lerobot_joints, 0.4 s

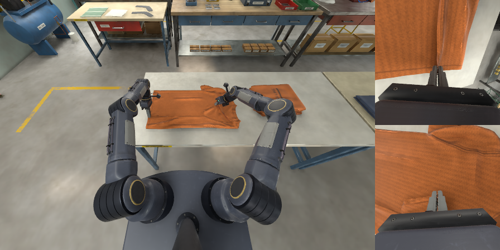R joints 26 74 31 55 -33 39 157, 700 -223 830, 35 35 -87, 39 -90 -21, 3. L joints 12 84 9 25 -31 94 -90, 592 279 827, -42 -1 -91, -91 0 42, 2. Torso joints 579. Base. Head 0 58. Camera 44 0 1579, 53 0 -85, 0 -100 0
{"right_j1.pos": 26.2, "right_j2.pos": 73.7, "right_j3.pos": 30.8, "right_j4.pos": 54.7, "right_j5.pos": -33.2, "right_j6.pos": 38.6, "right_j7.pos": 157.5, "right_grip.pos": 2, "left_j1.pos": 11.7, "left_j2.pos": 83.9, "left_j3.pos": 9.1, "left_j4.pos": 25.4, "left_j5.pos": -30.6, "left_j6.pos": 94.0, "left_j7.pos": -90.3, "left_grip.pos": 2, "t1.pos": 579.5, "forward.pos": 0.0, "left.pos": 0.0, "turn_left.pos": 0.0, "pan.pos": 0.1, "tilt.pos": 58.0}

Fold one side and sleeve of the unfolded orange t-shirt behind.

{"right_j1.pos": 26.2, "right_j2.pos": 73.6, "right_j3.pos": 30.8, "right_j4.pos": 54.6, "right_j5.pos": -33.2, "right_j6.pos": 38.7, "right_j7.pos": 157.5, "right_grip.pos": 0, "left_j1.pos": 11.8, "left_j2.pos": 83.5, "left_j3.pos": 9.1, "left_j4.pos": 26.2, "left_j5.pos": -30.6, "left_j6.pos": 93.7, "left_j7.pos": -90.1, "left_grip.pos": 0, "t1.pos": 579.5, "forward.pos": 0.0, "left.pos": 0.1, "turn_left.pos": 0.0, "pan.pos": 0.0, "tilt.pos": 57.9}
